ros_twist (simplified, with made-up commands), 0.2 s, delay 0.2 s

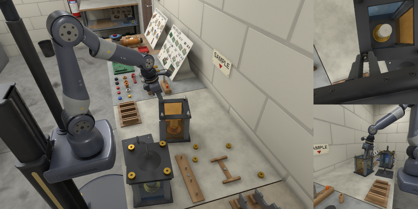R 443 104 1034, 28 -2 -96, -6 -100 0, 15. Base. Camera 257 -685 1652, 16 76 -63, 97 -24 -5

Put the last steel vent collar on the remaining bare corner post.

twist: {linear: {x: 0.000, y: 0.000, z: 0.000}, angular: {x: 0.00, y: 0.00, z: 0.00}}
gripper: {position: 0.028}
cmd_vel: {linear: {x: 0.000, y: 0.000}, angular: {z: 0.00}}
